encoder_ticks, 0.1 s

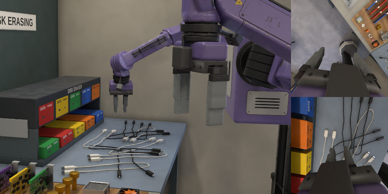R joints 134 59 26 101 -63 -80 131, 501 -433 979, 5 -24 -97, -98 -22 1, 28. L joints 104 117 106 121 -9 -161 105, 260 520 1161, 0 0 -100, 48 -88 0, 94. Torso joints 814. Base. Camera 321 1194 1292, 4 -99 -16, -100 -5 2
3573,2714,2342,3192,1327,1139,3541,28,3229,3383,3251,3423,1942,220,3244,94,814,0,0,2048

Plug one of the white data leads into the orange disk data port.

3459,2634,2352,3035,1386,1174,3641,28,3229,3384,3251,3424,1943,220,3243,94,814,0,0,2048
